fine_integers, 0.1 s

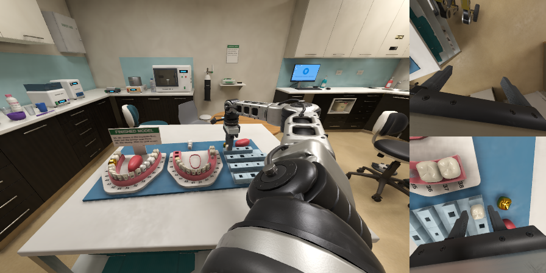R 304 -662 910, 0 0 -100, 62 -79 0, 45. L 377 298 1240, 0 0 -100, 0 100 0, 110. Base. Head -58 28. Camera 88 -78 1287, 47 -75 -47, -85 -53 0
30402,-66226,91019,-29667,-10232,-17,4472,37694,29809,124047,-18,31411,5,11000,0,0,0,-10143,4879

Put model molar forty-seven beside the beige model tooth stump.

30398,-66260,90290,-29679,-10233,-36,4472,37692,29816,124047,-18,31410,4,11000,-19,-1,-1,-10129,4880
